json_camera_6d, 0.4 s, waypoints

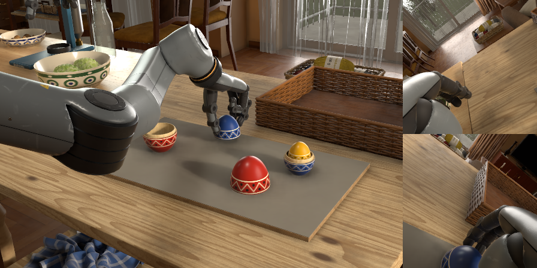R 52 -24 1122, 8 90 44, 73 -35 59, 42, tips 16 18 123, 26 77 125, 6 76 124, -13 41 58. L -311 -262 1095, 5 91 41, -45 39 -81, 96, tips 17 13 122, 29 -106 123, 6 -107 125, -18 -107 121. Base. Camera 490, -5 -91 -41
{"right": {"position": [0.052, -0.024, 1.122], "rotation": [-0.682, -0.272, 0.679, 0.727, -0.352, 0.589], "gripper": 0.042, "thumb": [0.016, 0.018, 0.123], "index": [0.026, 0.077, 0.125], "middle": [0.006, 0.076, 0.124], "ring": [-0.013, 0.041, 0.058]}, "left": {"position": [-0.311, -0.262, 1.095], "rotation": [0.892, 0.142, -0.429, -0.449, 0.386, -0.806], "gripper": 0.096, "thumb": [0.017, 0.013, 0.122], "index": [0.029, -0.106, 0.123], "middle": [0.006, -0.107, 0.125], "ring": [-0.018, -0.107, 0.121]}, "base": [0.000, 0.000, 0.000]}

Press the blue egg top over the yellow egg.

{"right": {"position": [0.102, -0.038, 1.046], "rotation": [-0.682, -0.271, 0.679, 0.727, -0.351, 0.590], "gripper": 0.027, "thumb": [0.018, 0.036, 0.120], "index": [0.025, 0.068, 0.123], "middle": [0.006, 0.068, 0.122], "ring": [-0.013, 0.041, 0.058]}, "left": {"position": [-0.311, -0.262, 1.094], "rotation": [0.892, 0.142, -0.429, -0.449, 0.386, -0.806], "gripper": 0.096, "thumb": [0.017, 0.013, 0.122], "index": [0.029, -0.106, 0.123], "middle": [0.006, -0.107, 0.125], "ring": [-0.018, -0.107, 0.121]}, "base": [0.000, 0.000, 0.000]}
